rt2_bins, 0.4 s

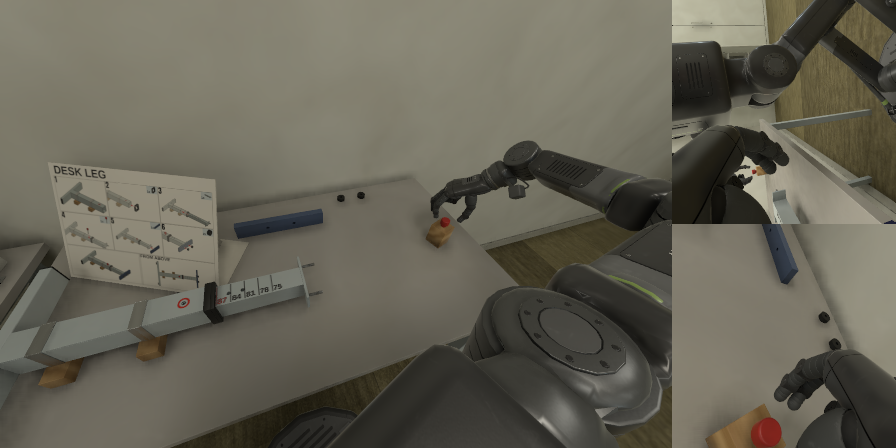R 284 -642 111, 0 0 -100, 86 52 0, 51, tips 16 15 124, 24 80 125, 6 81 125, -10 40 66, -22 40 59. L 215 390 174, 49 -57 -66, 77 64 1, 81, tips 15 2 124, 23 -94 125, 6 -95 125, -10 -41 66, -22 -40 59. Base. Head -37 42. Camera 77 -51 579, 56 -45 -70, -61 -79 3

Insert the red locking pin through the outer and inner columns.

0 129 129 115 126 128 128 167 128 135 127 128 122 127 128 123 128 128 128 128 128 127 128 128 128 128 128 128 128 38 128 128 128 128 128 128 128 128 128 128 128 128 128 128 128 128 128 128 128 128
